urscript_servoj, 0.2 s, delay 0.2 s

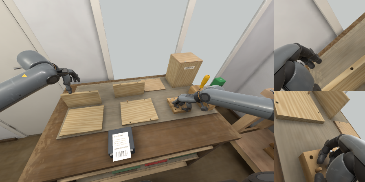R joints 17 97 -39 117 100 -31 -22, 497 -350 40, 0 0 -100, 74 67 0, 8, tips 17 29 107, 25 63 109, 6 44 75, -13 41 66. L joints 44 77 -38 113 62 -68 44, 623 289 207, 0 0 -100, -100 5 0, 85, tips 17 4 124, 28 -97 125, 6 -98 124, -17 -97 121. Torso joints 635. Base. Head -8 43. Camera 132 -12 575, 73 -10 -68, -14 -99 0
servoj([0.3039, 1.6848, -0.6805, 2.0503, 1.7454, -0.5464, -0.3797]) # right
rq_move(234) # right
set_thumb([0.017, 0.029, 0.107]) # right
set_index([0.025, 0.063, 0.109]) # right
set_middle([0.006, 0.044, 0.075]) # right
set_ring([-0.013, 0.041, 0.066]) # right
servoj([0.7763, 1.3393, -0.6574, 1.9677, 1.0849, -1.1881, 0.7646]) # left
rq_move(30) # left
set_thumb([0.017, 0.004, 0.124]) # left
set_index([0.028, -0.097, 0.125]) # left
set_middle([0.006, -0.098, 0.124]) # left
set_ring([-0.017, -0.097, 0.121]) # left
set_torso([0.635])
set_base([0.000, 0.000, 0.0000])
set_head([-0.1368, 0.7486])

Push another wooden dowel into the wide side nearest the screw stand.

servoj([0.3023, 1.6825, -0.6829, 2.0507, 1.7380, -0.5425, -0.3774]) # right
set_thumb([0.017, 0.030, 0.107]) # right
set_index([0.026, 0.064, 0.108]) # right
set_index([0.028, -0.097, 0.124]) # left
set_ring([-0.018, -0.097, 0.121]) # left
set_base([0.000, 0.000, -0.0002])
